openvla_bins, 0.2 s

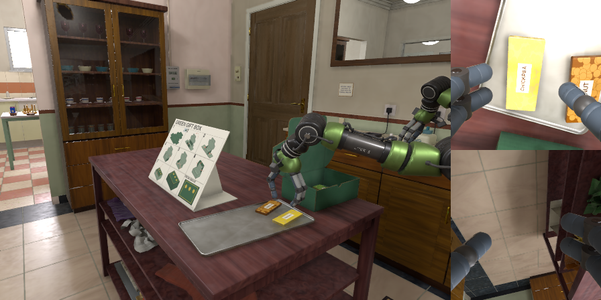R 777 -43 1184, -34 84 41, -79 -3 -61, 60, tips 0 -39 145, 12 38 147, -12 38 146. L 184 147 862, 0 97 24, -69 -17 70, 58, tips 0 38 145, 12 -37 147, -12 -37 147. Base. Camera 431, 1 -97 -24

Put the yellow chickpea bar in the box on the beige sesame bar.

128 128 128 128 128 128 122 128 128 128 128 128 128 128 128 128 140 144 144 128 127 128 117 128 128 128 128 128 128 128 128 128 128 128 128
